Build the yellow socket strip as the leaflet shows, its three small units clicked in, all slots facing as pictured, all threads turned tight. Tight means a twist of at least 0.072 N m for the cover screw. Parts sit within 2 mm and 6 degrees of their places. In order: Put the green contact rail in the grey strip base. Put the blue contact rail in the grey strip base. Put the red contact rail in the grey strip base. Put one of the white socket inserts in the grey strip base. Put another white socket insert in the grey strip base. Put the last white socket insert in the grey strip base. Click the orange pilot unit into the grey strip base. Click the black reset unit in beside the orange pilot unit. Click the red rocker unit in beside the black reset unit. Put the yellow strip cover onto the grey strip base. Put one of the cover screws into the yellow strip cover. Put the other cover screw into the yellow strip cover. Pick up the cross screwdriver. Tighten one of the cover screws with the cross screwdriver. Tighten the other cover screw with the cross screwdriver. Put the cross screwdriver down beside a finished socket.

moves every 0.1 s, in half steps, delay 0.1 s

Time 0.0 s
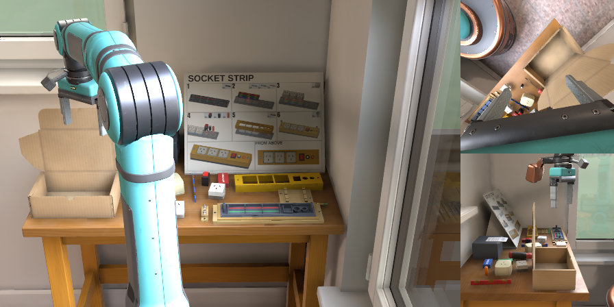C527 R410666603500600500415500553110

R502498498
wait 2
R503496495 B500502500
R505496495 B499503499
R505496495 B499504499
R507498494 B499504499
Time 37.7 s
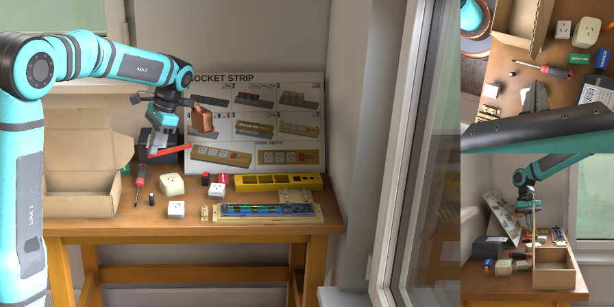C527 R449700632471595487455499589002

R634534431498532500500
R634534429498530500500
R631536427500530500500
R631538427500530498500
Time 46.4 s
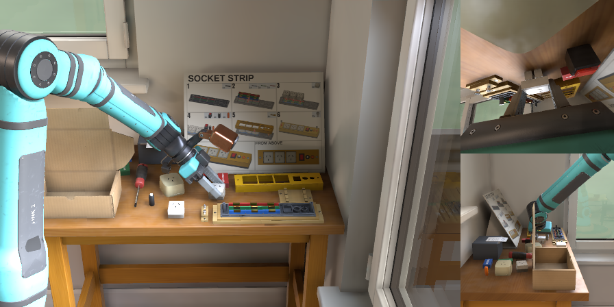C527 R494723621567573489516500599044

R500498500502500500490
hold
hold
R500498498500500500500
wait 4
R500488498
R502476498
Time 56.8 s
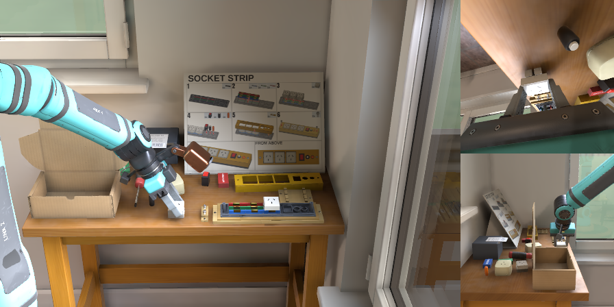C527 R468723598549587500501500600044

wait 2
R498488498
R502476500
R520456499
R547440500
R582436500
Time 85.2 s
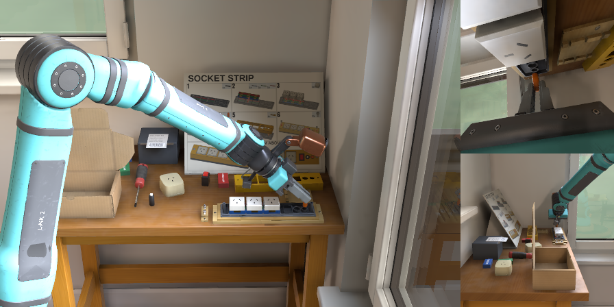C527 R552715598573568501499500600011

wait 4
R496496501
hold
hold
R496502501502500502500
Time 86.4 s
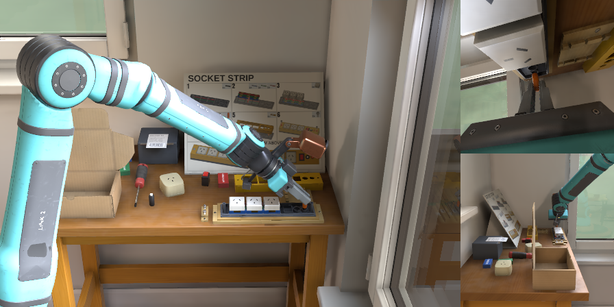C527 R552716599572569501499500600011

R498516498
R498518498
R498516500
R498518500
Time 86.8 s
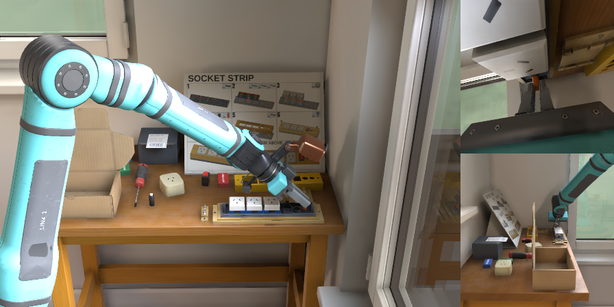C527 R552718599573569501499499600011

R498522500
R500524500
hold
hold
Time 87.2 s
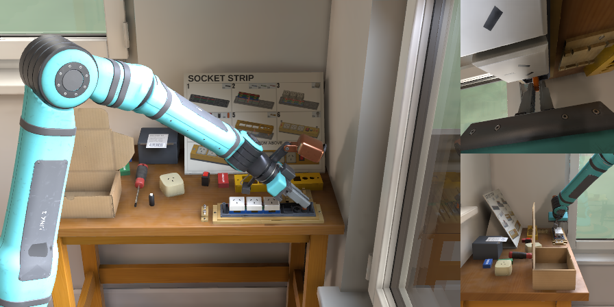C527 R552719599574568501499500600011

hold
R500510500
R500502500
R500498500
R498498500500500502510
hold
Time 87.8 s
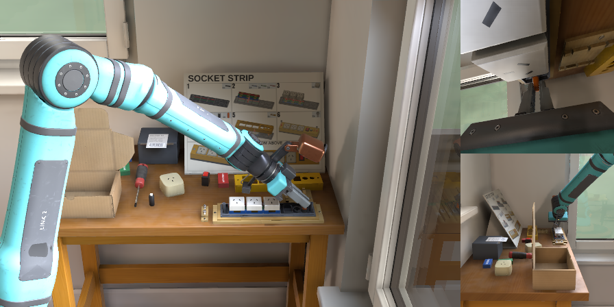C527 R552719599573569501499500600011

hold
hold
R498496498
hold
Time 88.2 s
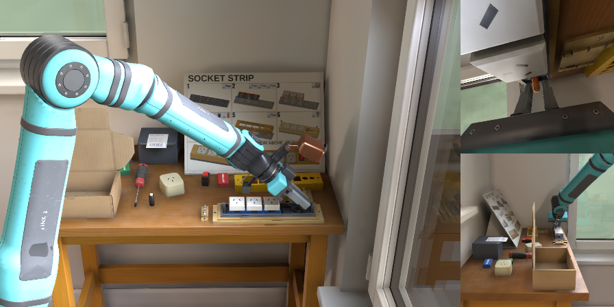C527 R552719599573569501499500600021

hold
R500474498
R494452499500498500500
R468440503502486498500
R434444509501470496500
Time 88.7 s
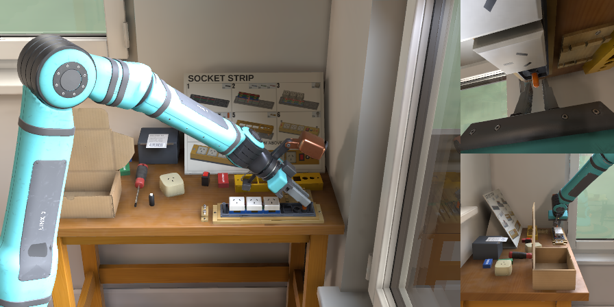C527 R552716599573569501498500600021

R399454517502450491500
R373466520502436489509
R356476524502426489500
R350484524500422492500
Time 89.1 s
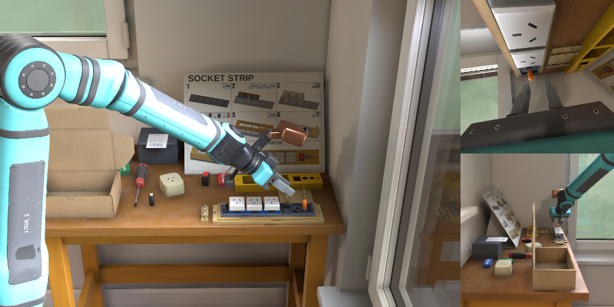C527 R535708602572565523470500595030

R369490521501432494500
R397494515501446496500
R421496514501458496500
R433500511502464498500
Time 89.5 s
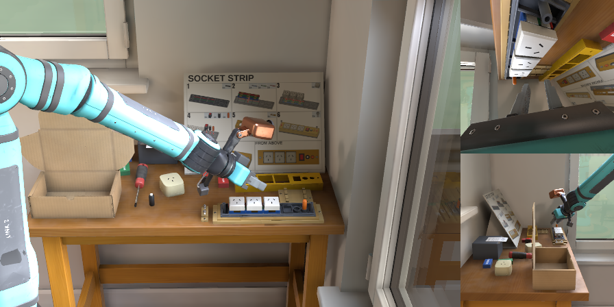C527 R519707605565563543444502583030

R436500508500468498500
R418500510500458498500
R391498515498444498500
R362498517497430497500
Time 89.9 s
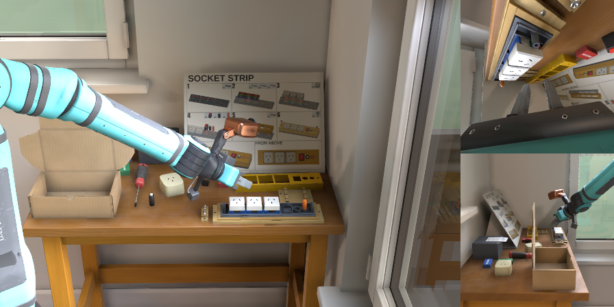C527 R509707606557562555429503570030

R344502517496422499500
R336502517496418499500
R331506516494416501500
R331508514495414503500
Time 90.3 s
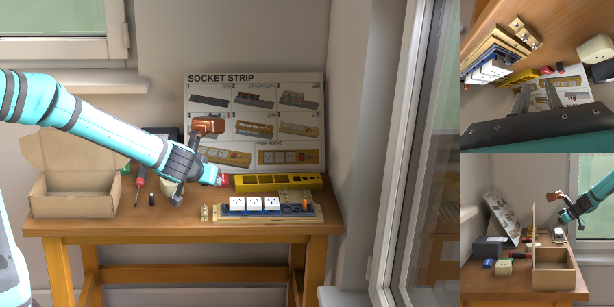C527 R483707610529563572406506533030

R330510510493414506500
R340512508491420506500
R353516504492428508500
R380518503492442508500
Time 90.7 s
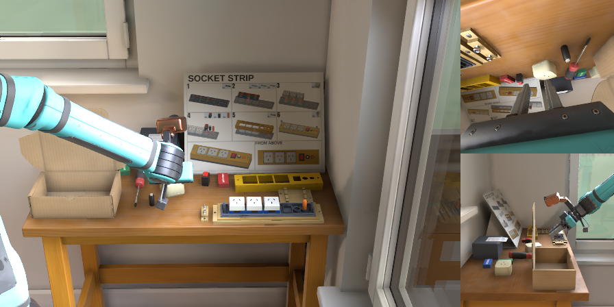C527 R462709612500566575400505496030

R410522502494460508500
R443518501495476507500
hold
hold
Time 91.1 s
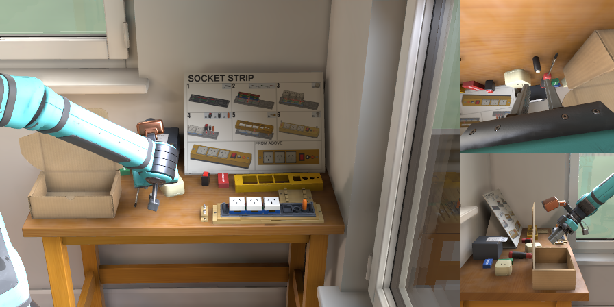C527 R448712612482568571403501475030

hold
hold
R498502498
R498518498
R498538500500498500500
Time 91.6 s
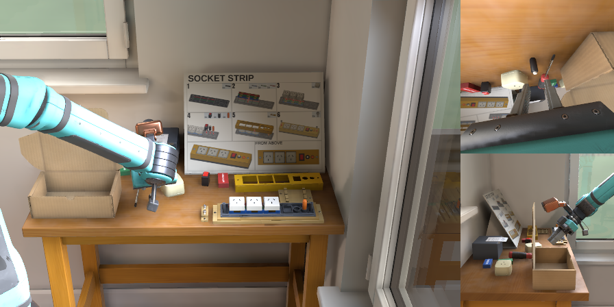C527 R447713612480568571404500473030

R498546500
R498546500
R498532498
R498522498
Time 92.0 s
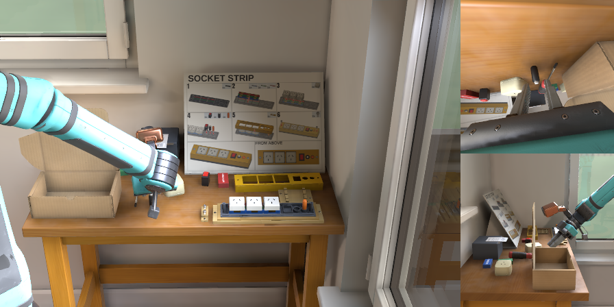C527 R447719613480568570404500472030

R500512498
hold
hold
R500498500500500500471
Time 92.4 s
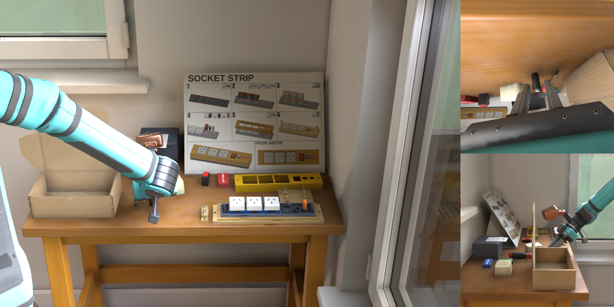C527 R447722612480568570404500472030

hold
hold
hold
R498498498
hold
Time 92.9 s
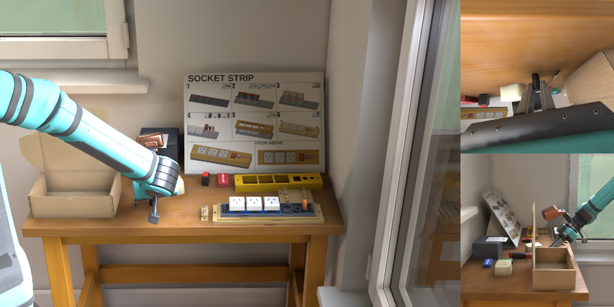C527 R447722612480568570404500472014

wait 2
R500488498
R504476499500502500500
R526456498503512495500
R555442498508526490500
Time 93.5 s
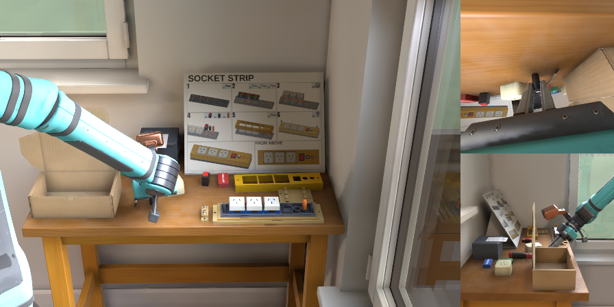C527 R447720612480568570404500473014

R593440495509548488500
R623444493509566488500
R645454488510578491500
R657462485509586494500
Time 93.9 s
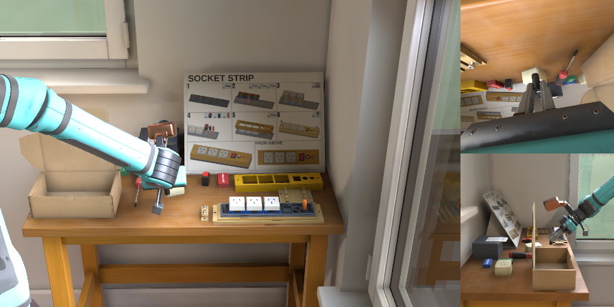C527 R463711612505565576400506501014

R662468482507588496500
R663474479506590499500
R663480477504590501500
R663484475504590501500
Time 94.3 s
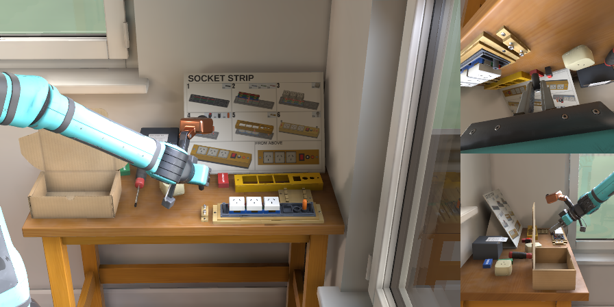C527 R485707610534563570408505540014

R654488475505586503500
R646492475503582503500
R642496474503582505500
R646498473501582506500
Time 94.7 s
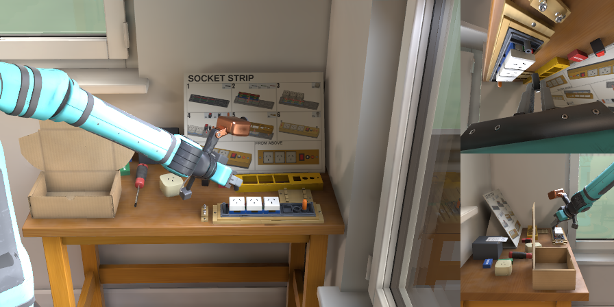C527 R508706606560562551434502575014

R647504471502584508500
R649512470500584508500
R641522472500578508500
R626532476498568509500
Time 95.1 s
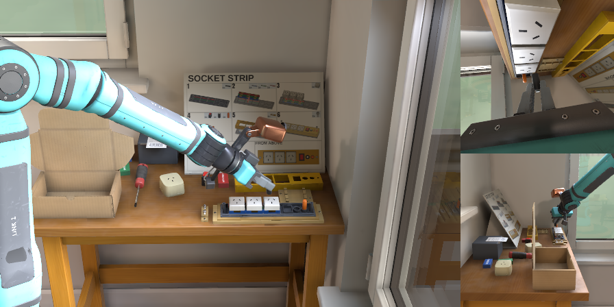C527 R533708601573565520475498597014

R598538480497550507500
R564540485495532505500
R537532492
hold
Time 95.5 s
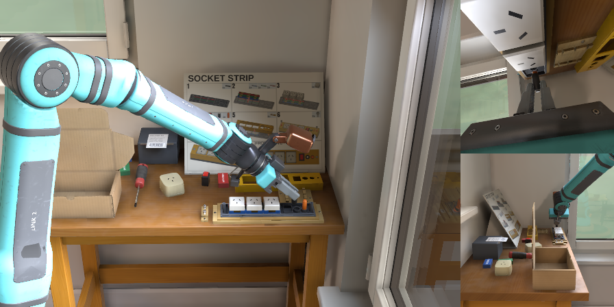C527 R545713599573568503496499600014

hold
R500500498500502500500
hold
hold
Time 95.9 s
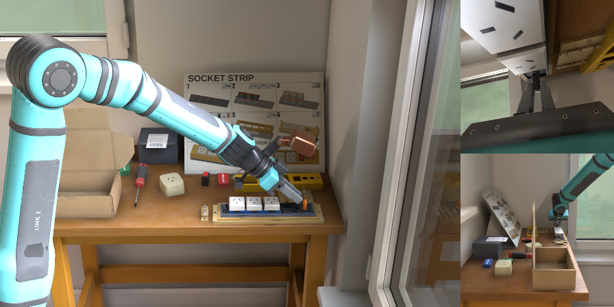C527 R547715599573568501498500600014

R498500500
R498504500
R498508500
R498512500
R498514500
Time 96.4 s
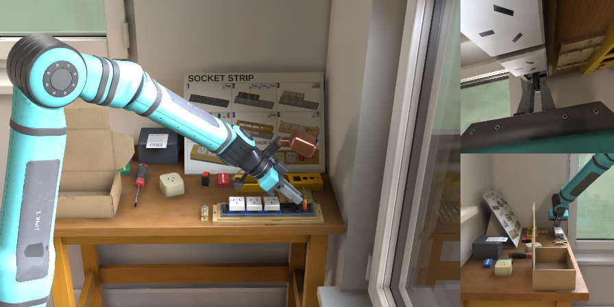C527 R547715599573568501499500600014

R498516500
R498516500
R500516500
R500516498
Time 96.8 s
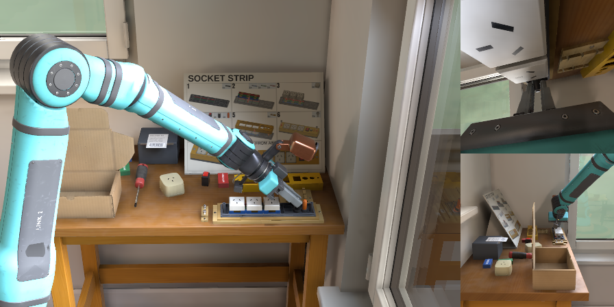C527 R547718599573568501499500600014

R500518498500500502500
R500524498
hold
hold
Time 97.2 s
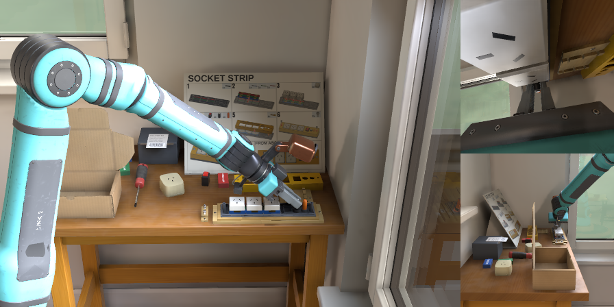C527 R547719599574567501499500600014

hold
hold
R500512500
R500502498
R500500498
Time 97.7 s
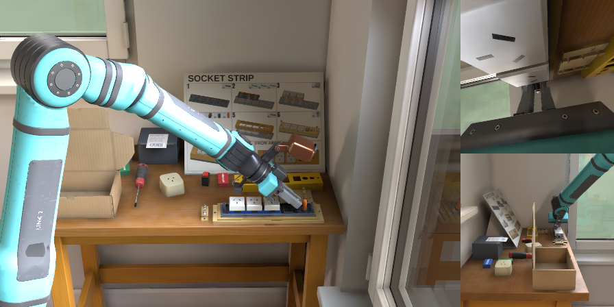C527 R547719599574568501499500600014

R500500498500500502510
hold
hold
hold
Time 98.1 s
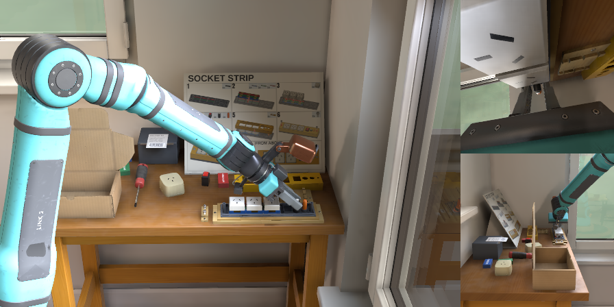C527 R547719599573568501499500600024

hold
hold
hold
R498474500
R495452503
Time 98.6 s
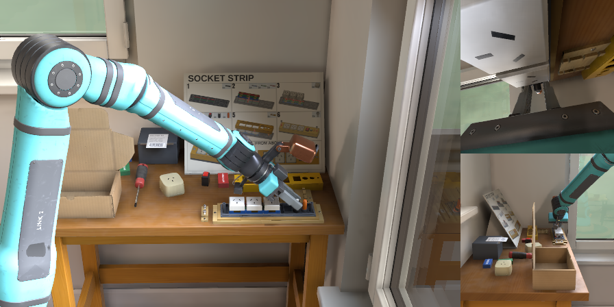C527 R547719599573568501499500600024

R475438516500502502500
R449442530
R419454551499506504500
R398464564499508504519
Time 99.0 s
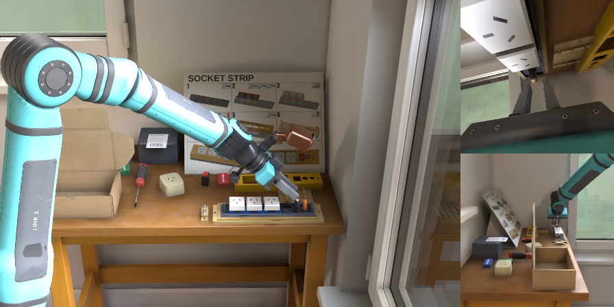C527 R543711601573569500500500600024

R383476574499508506500
R378484577499508506500
R376490577501508506500
R374494580501510506500
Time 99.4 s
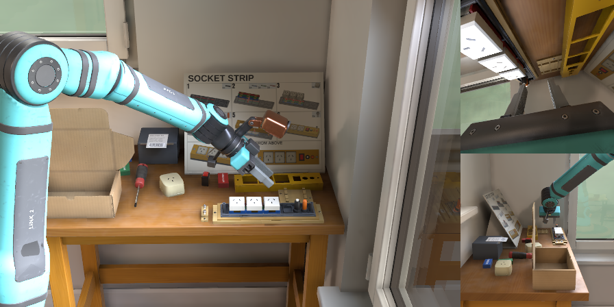C527 R526708612571571497504500600043

R374498580502510508500
R374502580500510508500
R374506578500510508500
R376510577500510508500
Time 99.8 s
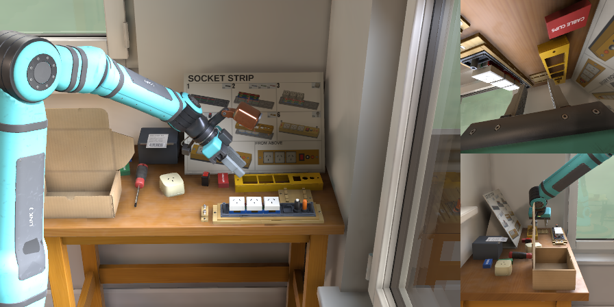C527 R508707624568573494509500600043

R387514571501508506500
R403518561501506506500
R426522545501504504500
R448524532
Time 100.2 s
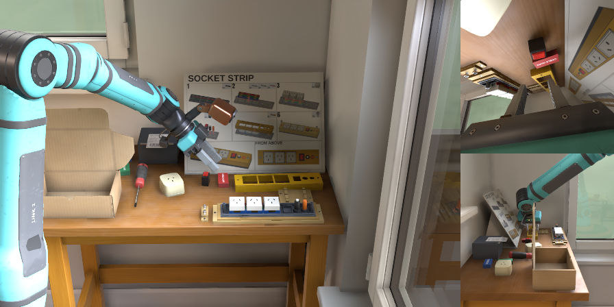C527 R490710636566575491513500599043

R469518517
hold
hold
hold
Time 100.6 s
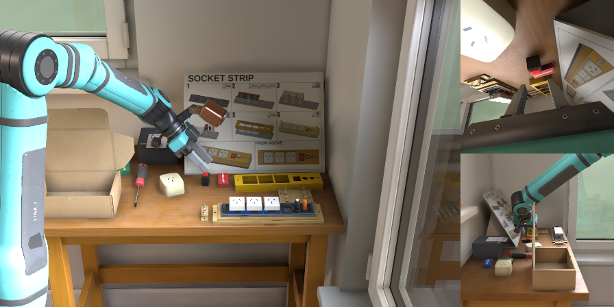C527 R486713639565575491514500599043

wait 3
R502498498
hold
hold
R500518500
R498536502
R498546502
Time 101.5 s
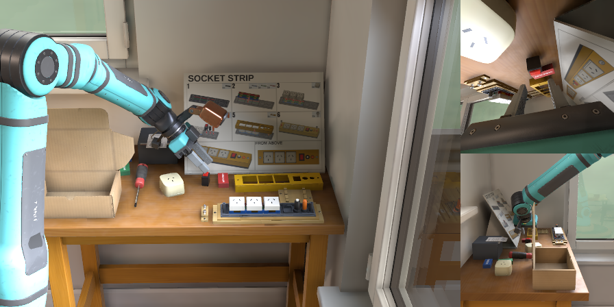C527 R486715639565575491514500599043

R498544500
R500534498
R500522498
R500512498
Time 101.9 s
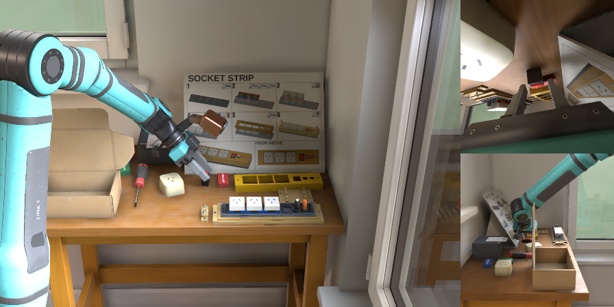C527 R486721639565575491514500599043

hold
hold
R500498498500500500460
R500498498500500500460
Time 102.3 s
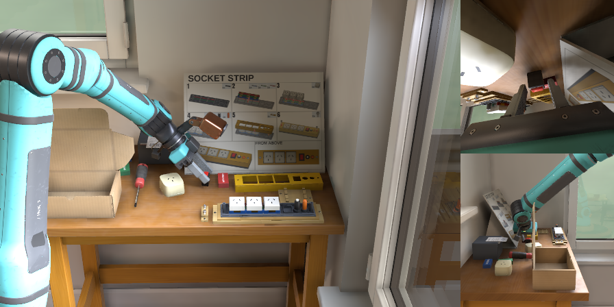C527 R486722639565575491514500599043

R500498498500500500461
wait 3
R500488498
R502476498
R512452491
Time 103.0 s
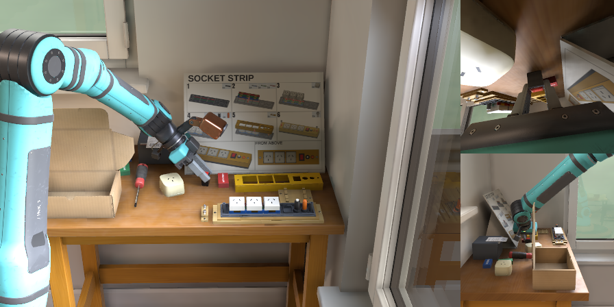C527 R486722639565575491514500599027

R524432480502498500500
R549422462502496500500
R572422447502494500500
R592432434500492500500
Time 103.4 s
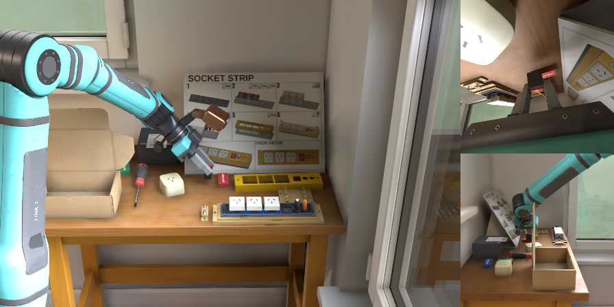C527 R489714637565575491513500599027

R604442425500492500500
R609454420500492498500
R611464418500492498500
R612474417500492498500
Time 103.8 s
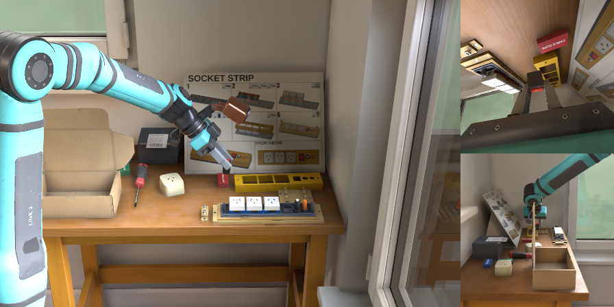C527 R503705627565576494509500600027

R614482415500490498500
R614492415500490498500
R614504415500490498500
R612520417500492498500
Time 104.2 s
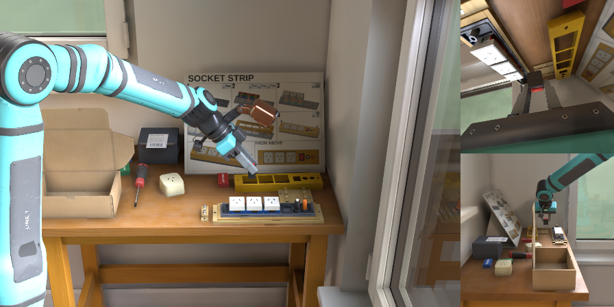C527 R520702614565576497504500600027

R606534423500492500500
R588548435
R567556450
R540554468
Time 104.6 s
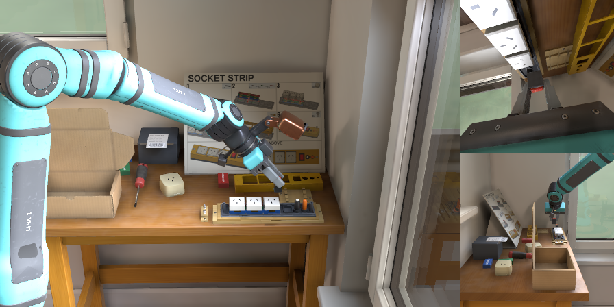C527 R536706603565576500500500600027

R521546483
R508528490
hold
R500504498
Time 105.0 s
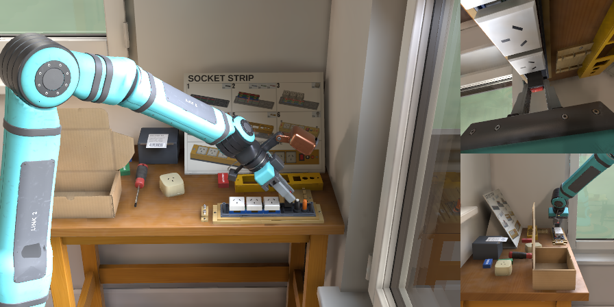C527 R542714599565576500499500600027

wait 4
R498498500
hold
R496498501
hold
hold
